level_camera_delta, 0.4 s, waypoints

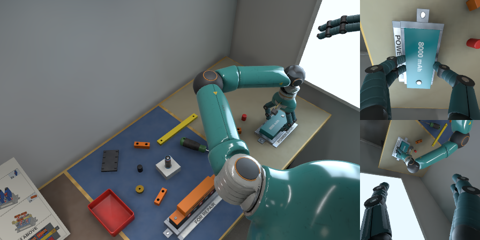R 423 475 674, -34 82 45, -90 -42 9, 126, tips 0 -75 146, 12 74 147, -12 74 147. L 375 926 799, -1 100 1, -72 -1 69, 52, tips 0 35 145, 12 -34 146, -12 -34 146. Base. Camera 1766, 0 75 66, 100 0 0

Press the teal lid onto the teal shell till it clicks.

R500500500 L500502500500500500501t500502500i500499500m500499500 B500500500
